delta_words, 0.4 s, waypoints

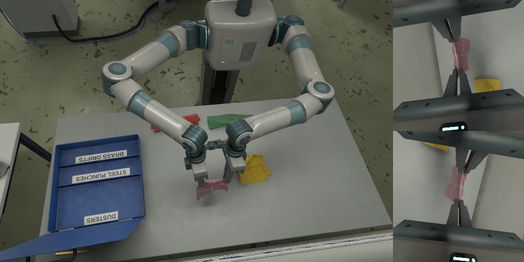R 53 933 246, 14 95 -29, 17 -31 -94, 4. L 155 933 264, -3 95 -32, -17 31 94, 7. Base. Camera 2045, 3 89 45, 100 -4 0

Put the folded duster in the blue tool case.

R down 1 tipaway 0 open 2 L near 1 tipaway 0 close 3 B498385500
